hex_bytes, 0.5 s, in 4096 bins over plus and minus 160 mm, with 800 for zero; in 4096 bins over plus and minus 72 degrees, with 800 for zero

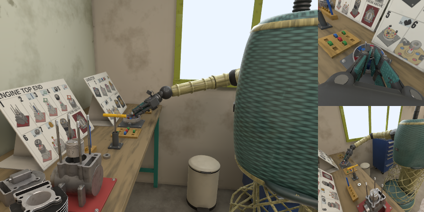R -130 351 1223, -78 47 -41, -42 9 90, 11. Base. Camera 422, 0 24 97, 100 -2 0

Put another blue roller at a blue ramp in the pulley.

7FE7F5808800800800C3E800800800
